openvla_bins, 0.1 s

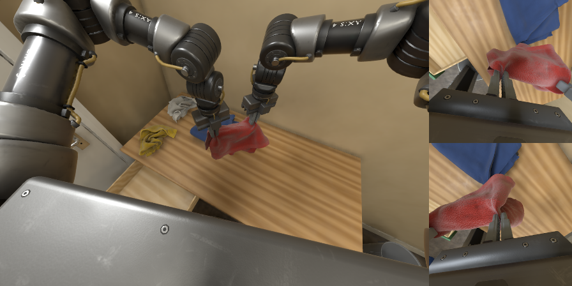R 154 -89 571, 0 55 83, 92 -32 22, 5. L -1 -37 534, 10 52 85, 91 -38 12, 7. Base. Head 12 56. Camera 1534, 0 -56 -83

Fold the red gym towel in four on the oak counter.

128 128 128 128 128 128 0 128 128 128 128 128 128 16 128 128 122 128 128
